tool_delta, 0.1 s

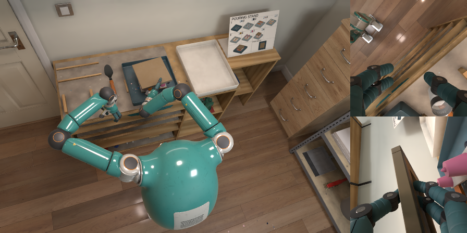R 69 1307 922, 34 -7 94, -20 97 15, 6, tips 0 -12 143, 12 14 146, -12 9 144. L -198 1310 657, 0 100 0, -87 0 50, 46, tips 0 32 146, 12 -31 147, -12 -31 146. Base. Camera 1476, 11 88 46, 99 -13 0

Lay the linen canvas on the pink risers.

R497507500500500499494t500518491i500482493m500491496 L500500500500500500501t500500500i500500500m500500500 B500500500
